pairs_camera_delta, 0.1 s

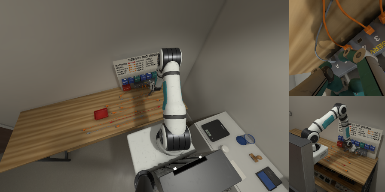R 102 -111 1112, -3 -12 99, -3 -99 -12, 38, tips 0 28 100, 17 -6 147, 16 22 108, -15 20 107, -17 -6 147. Camera 950, 0 -56 -83

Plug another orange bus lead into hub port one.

position x=+5 y=+12 z=-7 rotation rx=-0.1 ry=+6.8 rz=+9.9 grip=+1 index index_x=+0 index_y=+0 index_z=+0 middle middle_x=+0 middle_y=+0 middle_z=+0 ring ring_x=+0 ring_y=+0 ring_z=+0 little little_x=+0 little_y=+0 little_z=+0
